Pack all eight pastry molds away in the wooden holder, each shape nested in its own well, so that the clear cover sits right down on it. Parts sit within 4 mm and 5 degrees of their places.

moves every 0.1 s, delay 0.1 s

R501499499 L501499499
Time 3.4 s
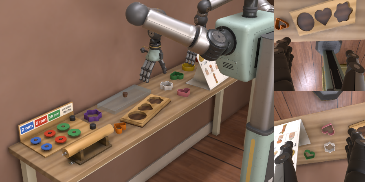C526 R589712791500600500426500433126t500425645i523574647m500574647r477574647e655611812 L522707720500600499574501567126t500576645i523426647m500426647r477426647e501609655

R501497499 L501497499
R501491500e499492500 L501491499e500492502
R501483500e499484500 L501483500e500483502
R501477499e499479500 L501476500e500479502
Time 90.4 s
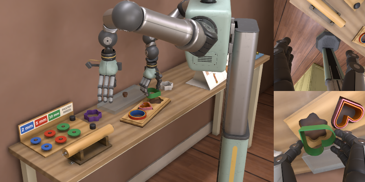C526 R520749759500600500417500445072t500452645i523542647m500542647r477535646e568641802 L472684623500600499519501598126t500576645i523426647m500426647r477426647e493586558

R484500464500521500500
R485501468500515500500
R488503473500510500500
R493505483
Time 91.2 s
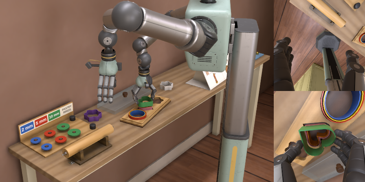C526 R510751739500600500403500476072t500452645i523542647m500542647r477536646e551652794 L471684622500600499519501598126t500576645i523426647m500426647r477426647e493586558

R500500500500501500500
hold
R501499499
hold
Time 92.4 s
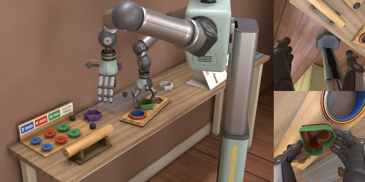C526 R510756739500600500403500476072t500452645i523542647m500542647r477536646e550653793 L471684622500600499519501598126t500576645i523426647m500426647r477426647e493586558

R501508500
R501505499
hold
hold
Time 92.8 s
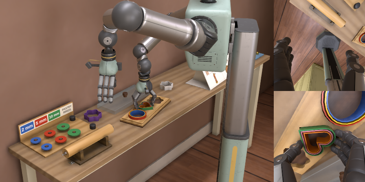C526 R510760739500600500403500476072t500452645i523542647m500542647r477536646e550655792 L472684622500600499519501598126t500576645i523426647m500426647r477426647e493586558

hold
R501500501t500505500i500496500m500496500
R502501501t500502500i500499500m500499500
Rt500499500i500501500m500501500
Rr500501500
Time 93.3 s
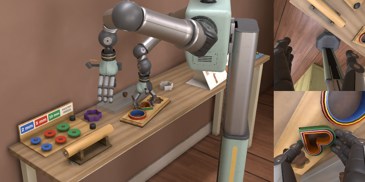C526 R510760739500600500403500476072t500452645i523543647m500542647r477536646e551655792 L472684622500600499519501598126t500576645i523426647m500426647r477426647e493586558

Rt500499500i500501500m500501500r500502500
R501500500t500499500i500501500m500501500
R501495500t500497500i500504500m500504500r500504500
R501489502t500492500i500508500m500509500r500509500
R505482509500498500500t500490500i500510500m500511500r500515500
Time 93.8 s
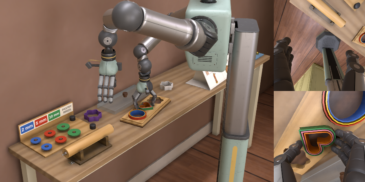C526 R511760740500600500403500476076t500450645i523545647m500544647r477538646e551655792 L471684622500600499519501598126t500576645i523426647m500426647r477426647e493586558

R510479518500494500500t500488500i500511500m500512500r500518500
R514484525500488500500t500492500i500508500r500514500
R515492529500484500500t500496500
R515497530500482500500t500501500
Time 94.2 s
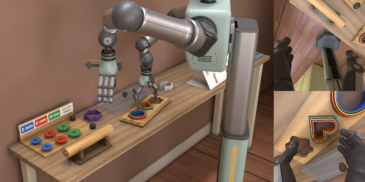C526 R515752748500600500407500464102t500438645i523557647m500558647r477557646e560647799 L472684622500600499519501598126t500576645i523426647m500426647r477426647e493586558

R515499529500481500500
R514499528500481500500
R514499528500481500500
R515499528500481500500
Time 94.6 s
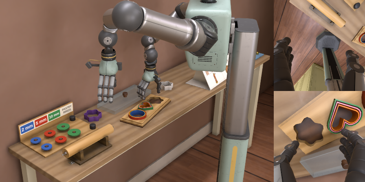C526 R520752760500600500418500442100t500440645i523558647m500558647r477558646e568642802 L472684623500600499519501598126t500576645i523426647m500426647r477426647e493586558

R515499528500481500500
R515499529500481500500
R514499529500481501500
R514499529500481501500
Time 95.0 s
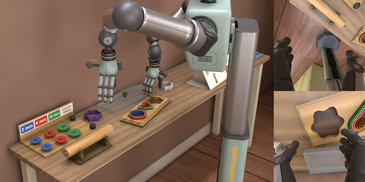C526 R526751772500600500438500422100t500440645i523558647m500558647r477558646e578636804 L472684623500600499519501598126t500576645i523426647m500426647r477426647e493586558

R515499528500481500500
R515499528501481500500
R515499528501481500500
R514499527500481500500
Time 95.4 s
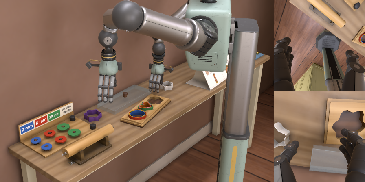C526 R533751785500600500463500407100t500440645i523558647m500558647r477558646e586631805 L472684623500600499519501598126t500576645i523426647m500426647r477426647e493586558

R514499528500481500500
R514499528500481501500
R515499528500481501500
R515499528500481500500
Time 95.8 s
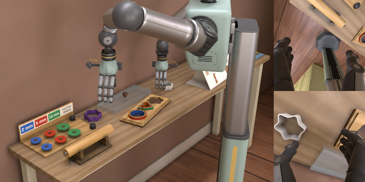C526 R539751799500600500494500400100t500440645i523558647m500558647r477558646e593625805 L472684623500600499519501598126t500576645i523426647m500426647r477426647e492586558

R515499529501482500500
R513501527501485500500
R513503524500490500500
R509505516500495500500
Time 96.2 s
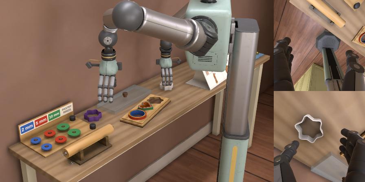C526 R545752810500600500517500401100t500440645i523558647m500558647r477558646e595624805 L472684623500600499519501598126t500576645i523426647m500426647r477426647e492586558

R504505508
R502503501
hold
R501499499
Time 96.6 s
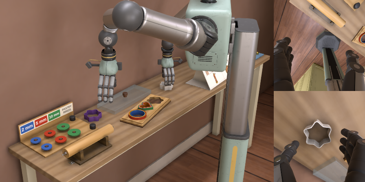C526 R547754815500600500522500402100t500440645i523558647m500558647r477558646e595624805 L472684623500600499519501598126t500576645i523426647m500426647r477426647e492586558

hold
R501500499t500502500i500499500m500499500r500497500
R501503499t500506500i500495500m500495500r500494500
R501507500t500509500i500492500m500492500r500491500
R501512500t500511500i500490500m500490500r500489500
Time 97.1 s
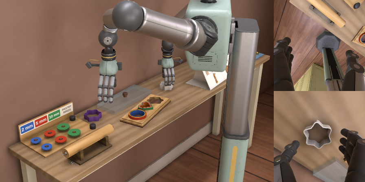C526 R547755815500600500522500402097t500442645i523557647m500557647r477556646e594625805 L472684623500600499519501598126t500576645i523426647m500426647r477426647e492586558

R501515499i500489500m500489500r500489500
R501513499t500506500i500488500m500488500r500488500
R501507500t500505500i500489500m500489500r500495501
R501503499t500506500i500495500m500495500r500495501
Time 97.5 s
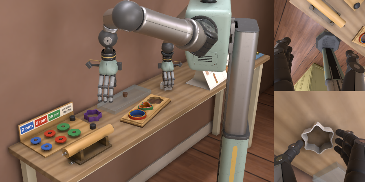C526 R547760816500600500522500402075t500451645i523544647m500544647r477543646e592628805 L472684623500600499519501598126t500576645i523426647m500426647r477426647e492586558

Rt500508500i500496500m500496500r500496500
Rt500498500i500499500m500499500r500498500
Rt500502500i500496500m500497500r500497500
Rt500507499i500494499m500496499r500495499
Rt500509499m500496499
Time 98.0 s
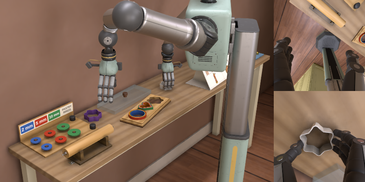C526 R548761816500600500522500402067t500453645i523539647m500537647r477539647e591629805 L472684623500600499519501598126t500576645i523426647m500426647r477426647e492586558

Rt500511499i500492499m500494499r500492499
Rt500511499i500491499
R501498499
R501494499
R500488498
R499479496
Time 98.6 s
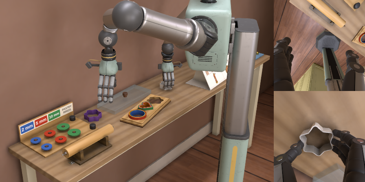C526 R548761816500600500522500402063t500454645i523538646m500535646r477538647e591628805 L472684623500600499519501598126t500576645i523426647m500426647r477426647e492586558

R498473491500498500500
R495477478500493500500
R490485465500488501500
R488493461500485500500
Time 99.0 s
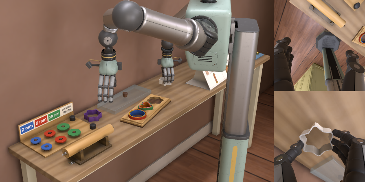C526 R546752811500600500526500403063t500454645i523538646m500535646r477538647e595623805 L472684623500600499519501598126t500576645i523426647m500426647r477426647e492586558

R488496462500483500500
R489498463500482500500
R490498464500483500500
R489498462500482500500
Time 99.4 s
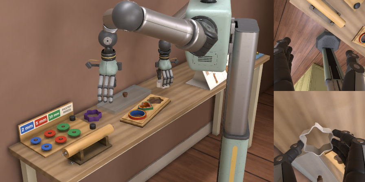C526 R540750793500600500552500415063t500454645i523538646m500535646r477538647e592626805 L471684623500600499519501598126t500576645i523426647m500426647r477426647e492586558

R489497463500482500500
R489498462500482500500e481511501
R489498463500483500500
R487498463500483500500
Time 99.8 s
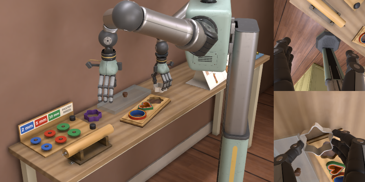C526 R535749777500600500573500431063t500454645i523538646m500535646r477538647e584631805 L472684623500600499519501598126t500576645i523426647m500426647r477426647e493586558

R490500463500484500500
R491501468500488500500
R493503475500493500500
R496504484
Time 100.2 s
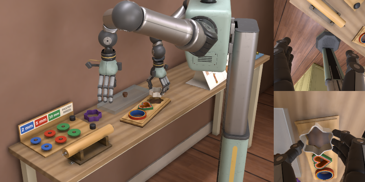C526 R530749764500600500585500447063t500454645i523538646m500535646r477538647e577636804 L471684623500600499519501598126t500576645i523426647m500426647r477426647e493586558

R499505492
R500503497
R501501499
hold
